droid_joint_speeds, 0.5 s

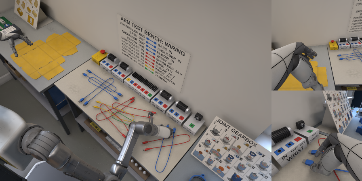R joints -2 45 10 103 8 -73 105, 542 -683 841, 59 2 -81, 1 -100 -2, 12, tips 15 31 134, 17 70 135, 7 47 81, -11 43 71. L joints 64 99 -56 105 -68 48 -152, 563 330 1122, -1 -43 -90, -100 3 0, 104, tips 9 10 133, 25 -112 135, 6 -113 135, -11 -113 131. Torso joints 679. Base. Camera -117 -754 2058, 56 24 -79, 40 -92 0

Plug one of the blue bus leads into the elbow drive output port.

[0.07, -0.04, -0.08, -0.16, -0.06, 0.10, 0.03, 0.89, 0.000, 0.000, 0.000, 0.000, 0.000, 0.000, 0.000, 0.000, 0.000, 0.000, 0.000, 0.000, 0.00, 0.00, 0.00, 0.00, 0.00, 0.00, 0.00, 0.00, 0.000, 0.000, 0.000, 0.000, 0.000, 0.000, 0.000, 0.000, 0.000, 0.000, 0.000, 0.000, 0.001, 0.000, 0.000, 0.000]
